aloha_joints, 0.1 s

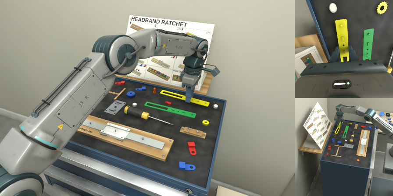R joints 11 57 -18 52 15 73 67, 709 -211 26, 0 -1 -100, -100 4 0, 29. Torso joints 550. Base. Camera -39 -368 538, 74 35 -57, 43 -90 0
[0.184, 0.995, -0.308, 0.903, 0.264, 1.273, 1.173, 0.26, 0.550, 0.000, 0.000, 0.000]

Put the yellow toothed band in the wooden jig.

[0.167, 0.866, -0.256, 1.073, 0.207, 1.225, 0.910, 0.00, 0.551, 0.000, 0.000, 0.000]
